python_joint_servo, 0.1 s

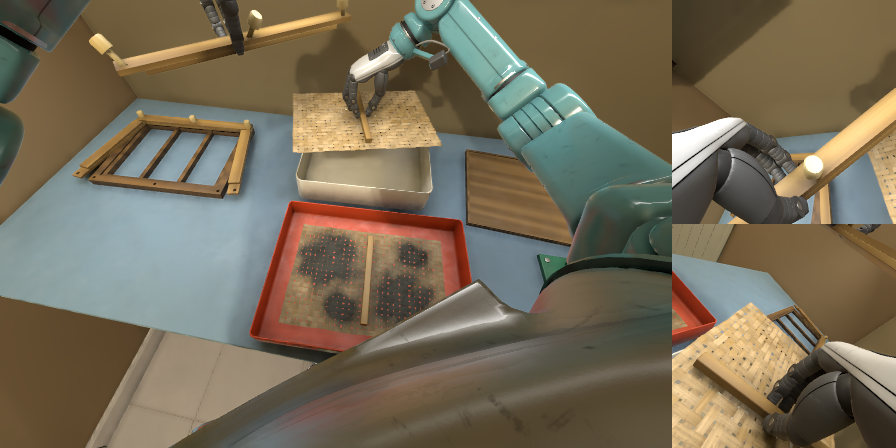R joints 70 44 -37 65 91 -85 -53, 591 -316 168, 3 6 -100, 43 90 7, 9, tips 15 33 125, 24 56 125, 7 58 126. L joints 106 -12 -63 56 44 -97 65, 597 -80 349, 6 -5 -100, -99 -13 -5, 24, tips 15 -27 124, 24 -65 125, 7 -65 125. Torso joints 292. Base. Head -26 57. Camera 137 -30 513, 49 -23 -84, -44 -90 0
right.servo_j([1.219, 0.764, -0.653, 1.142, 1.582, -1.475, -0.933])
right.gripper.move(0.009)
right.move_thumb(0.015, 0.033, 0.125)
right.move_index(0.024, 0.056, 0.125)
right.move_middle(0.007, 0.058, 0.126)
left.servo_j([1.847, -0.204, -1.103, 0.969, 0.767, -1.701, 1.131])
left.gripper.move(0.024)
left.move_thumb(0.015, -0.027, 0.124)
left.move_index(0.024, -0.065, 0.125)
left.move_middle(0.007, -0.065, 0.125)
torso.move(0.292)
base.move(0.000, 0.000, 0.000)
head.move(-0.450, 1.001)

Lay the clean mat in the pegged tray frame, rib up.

right.gripper.move(0.000)
right.move_thumb(0.019, 0.048, 0.120)
right.move_index(0.022, 0.046, 0.122)
right.move_middle(0.006, 0.054, 0.124)
left.servo_j([1.848, -0.205, -1.103, 0.967, 0.767, -1.701, 1.131])
left.gripper.move(0.009)
left.move_thumb(0.017, -0.045, 0.119)
left.move_index(0.023, -0.056, 0.122)
left.move_middle(0.006, -0.058, 0.122)
base.move(0.002, 0.002, 0.001)
